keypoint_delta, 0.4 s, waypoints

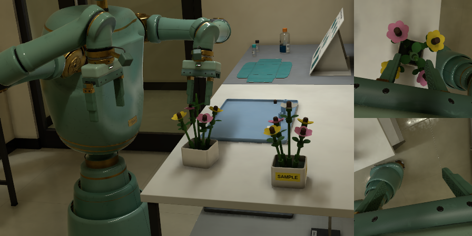R -202 374 1185, 0 100 0, -42 0 -91, 110. L 30 458 1463, -16 94 -31, -90 -1 44, 48. Base. Camera 1457, -3 33 94, 100 8 0

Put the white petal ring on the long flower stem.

R500500500 L499500501489501505516499491 B500499500
